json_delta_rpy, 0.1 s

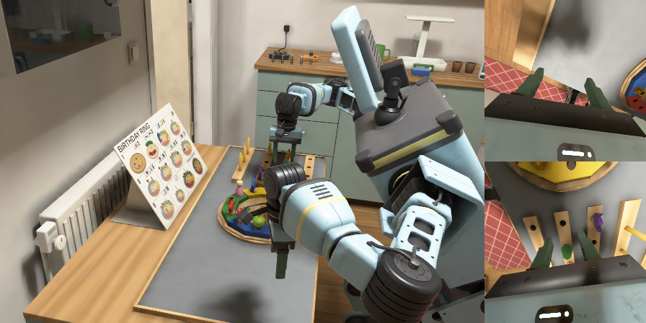R 450 -240 116, 0 1 -100, 100 8 0, 49. L 391 353 150, 0 1 -100, 26 -96 -1, 80. Base. Camera 330 1111 781, 18 -88 -45, -98 -21 3

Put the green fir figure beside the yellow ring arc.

{"right": {"position": {"x": -1.0, "y": -17.6, "z": -1.8}, "rotation": {"roll": 0.0, "pitch": 0.0, "yaw": -1.0}}}
